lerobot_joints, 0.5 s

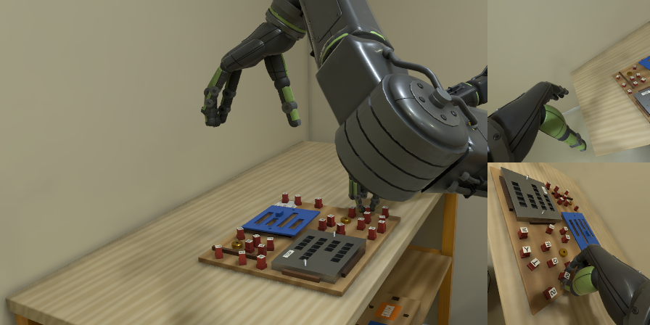R joints 110 84 -129 128 66 -38 22, 384 -285 40, 0 0 -100, 86 51 0, 3, tips 15 33 125, 16 59 126, 6 44 74, -10 40 66, -21 39 60. L joints 115 57 -71 109 -93 100 -130, 442 252 370, 0 0 -100, -100 0 0, 96, tips 15 12 123, 21 -106 124, 4 -106 125, -13 -107 122, -28 -104 102. Torso joints 420. Base. Camera 147 936 515, 40 -87 -27, -91 -41 -5
{"right_j1.pos": 109.8, "right_j2.pos": 84.3, "right_j3.pos": -129.3, "right_j4.pos": 128.0, "right_j5.pos": 65.7, "right_j6.pos": -38.0, "right_j7.pos": 21.7, "right_grip.pos": 3, "right_thumb_x.pos": 14.8, "right_thumb_y.pos": 33.0, "right_thumb_z.pos": 124.9, "right_index_x.pos": 15.7, "right_index_y.pos": 58.6, "right_index_z.pos": 126.3, "right_middle_x.pos": 6.4, "right_middle_y.pos": 43.7, "right_middle_z.pos": 74.3, "right_ring_x.pos": -10.1, "right_ring_y.pos": 39.9, "right_ring_z.pos": 65.7, "right_little_x.pos": -21.5, "right_little_y.pos": 39.0, "right_little_z.pos": 59.6, "left_j1.pos": 115.2, "left_j2.pos": 57.2, "left_j3.pos": -71.3, "left_j4.pos": 108.6, "left_j5.pos": -93.3, "left_j6.pos": 100.4, "left_j7.pos": -130.0, "left_grip.pos": 100, "left_thumb_x.pos": 15.0, "left_thumb_y.pos": 12.0, "left_thumb_z.pos": 123.1, "left_index_x.pos": 21.1, "left_index_y.pos": -105.6, "left_index_z.pos": 124.2, "left_middle_x.pos": 4.0, "left_middle_y.pos": -106.2, "left_middle_z.pos": 125.3, "left_ring_x.pos": -12.6, "left_ring_y.pos": -106.9, "left_ring_z.pos": 121.5, "left_little_x.pos": -28.2, "left_little_y.pos": -104.4, "left_little_z.pos": 102.2, "t1.pos": 420.0, "forward.pos": 0.0, "left.pos": 0.0, "turn_left.pos": 0.0}

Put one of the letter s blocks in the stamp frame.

{"right_j1.pos": 111.4, "right_j2.pos": 85.1, "right_j3.pos": -127.6, "right_j4.pos": 128.9, "right_j5.pos": 68.8, "right_j6.pos": -40.4, "right_j7.pos": 20.0, "right_grip.pos": 0, "right_thumb_x.pos": 16.1, "right_thumb_y.pos": 46.5, "right_thumb_z.pos": 120.5, "right_index_x.pos": 18.4, "right_index_y.pos": 45.3, "right_index_z.pos": 121.7, "right_middle_x.pos": 6.4, "right_middle_y.pos": 43.8, "right_middle_z.pos": 69.3, "right_ring_x.pos": -10.0, "right_ring_y.pos": 40.2, "right_ring_z.pos": 60.7, "right_little_x.pos": -20.5, "right_little_y.pos": 39.5, "right_little_z.pos": 55.8, "left_j1.pos": 115.2, "left_j2.pos": 57.3, "left_j3.pos": -71.3, "left_j4.pos": 108.7, "left_j5.pos": -93.3, "left_j6.pos": 100.3, "left_j7.pos": -130.0, "left_grip.pos": 100, "left_thumb_x.pos": 15.0, "left_thumb_y.pos": 12.0, "left_thumb_z.pos": 123.1, "left_index_x.pos": 21.1, "left_index_y.pos": -105.6, "left_index_z.pos": 124.2, "left_middle_x.pos": 4.0, "left_middle_y.pos": -106.2, "left_middle_z.pos": 125.3, "left_ring_x.pos": -12.6, "left_ring_y.pos": -106.9, "left_ring_z.pos": 121.5, "left_little_x.pos": -28.2, "left_little_y.pos": -104.4, "left_little_z.pos": 102.2, "t1.pos": 420.0, "forward.pos": 0.0, "left.pos": 0.0, "turn_left.pos": 0.0}
